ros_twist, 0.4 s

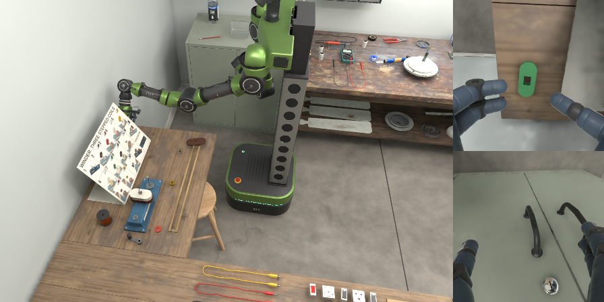R 216 -531 598, 17 -37 -91, 98 12 13, 126, tips 0 -75 146, 12 74 147, -12 74 147. L 753 269 825, 0 1 -100, 4 100 1, 48, tips 0 33 130, 12 -32 130, -12 -32 131. Base. Camera -21 1511 2175, 12 -64 -76, -99 -17 -1

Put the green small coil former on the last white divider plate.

right_twist: {linear: {x: 0.000, y: 0.000, z: 0.000}, angular: {x: 0.00, y: 0.00, z: 0.00}}
right_gripper: {position: 0.126}
right_thumb: {thumb_x: 0.000, thumb_y: 0.000, thumb_z: 0.000}
right_index: {index_x: 0.000, index_y: 0.000, index_z: 0.000}
right_middle: {middle_x: 0.000, middle_y: 0.000, middle_z: 0.000}
left_twist: {linear: {x: -0.002, y: -0.003, z: -0.042}, angular: {x: 0.00, y: 0.00, z: -0.02}}
left_gripper: {position: 0.039}
left_thumb: {thumb_x: 0.000, thumb_y: -0.012, thumb_z: 0.000}
left_index: {index_x: 0.000, index_y: 0.013, index_z: 0.003}
left_middle: {middle_x: 0.000, middle_y: 0.014, middle_z: 0.000}
cmd_vel: {linear: {x: 0.000, y: 0.000}, angular: {z: 0.000}}
